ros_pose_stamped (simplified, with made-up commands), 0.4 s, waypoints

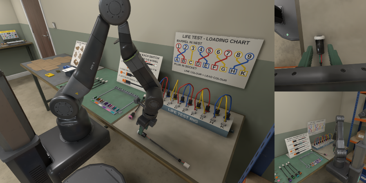R 293 -247 47, -1 26 -97, 100 2 0, 35. Base. Camera -143 -591 605, 65 57 -51, 65 -76 -2
pose: {position: {x: 0.2931, y: -0.2475, z: 0.0468}, orientation: {x: -0.694, y: -0.708, z: -0.092, w: 0.095}}
gripper: {position: 0.0352}
base: {forward: 0.0000, left: 0.0000, turn_left: 0.000}

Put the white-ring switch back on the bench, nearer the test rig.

pose: {position: {x: 0.2930, y: -0.2478, z: 0.0176}, orientation: {x: -0.694, y: -0.708, z: -0.092, w: 0.094}}
base: {forward: 0.0000, left: -0.0002, turn_left: 0.000}
